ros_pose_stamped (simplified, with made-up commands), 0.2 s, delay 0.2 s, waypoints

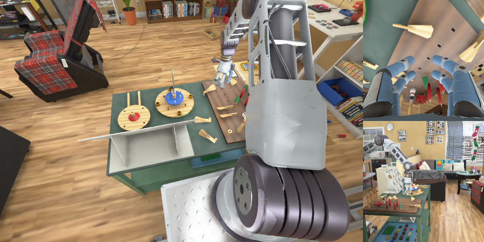R 847 -227 113, -11 -8 -99, 58 -82 0, 36, tips 18 -26 147, 18 26 147, -18 26 147, -18 -26 147. Base. Camera 230 174 703, 55 -13 -82, -22 -98 0
pose: {position: {x: 0.8470, y: -0.2269, z: 0.1128}, orientation: {x: 0.951, y: 0.302, z: -0.062, w: 0.020}}
gripper: {position: 0.0357}
thumb: {thumb_x: 0.0184, thumb_y: -0.0260, thumb_z: 0.1467}
index: {index_x: 0.0184, index_y: 0.0258, index_z: 0.1467}
middle: {middle_x: -0.0184, middle_y: 0.0257, middle_z: 0.1467}
ring: {ring_x: -0.0184, ring_y: -0.0259, ring_z: 0.1467}
base: {forward: 0.0000, left: 0.0000, turn_left: 0.000}

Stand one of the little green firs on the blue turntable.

pose: {position: {x: 0.7626, y: -0.2848, z: 0.1072}, orientation: {x: 0.867, y: 0.494, z: -0.060, w: 0.035}}
gripper: {position: 0.0351}
thumb: {thumb_x: 0.0184, thumb_y: -0.0251, thumb_z: 0.1467}
index: {index_x: 0.0184, index_y: 0.0250, index_z: 0.1466}
middle: {middle_x: -0.0184, middle_y: 0.0250, middle_z: 0.1467}
ring: {ring_x: -0.0184, ring_y: -0.0264, ring_z: 0.1466}
base: {forward: 0.0002, left: 0.0005, turn_left: 0.000}
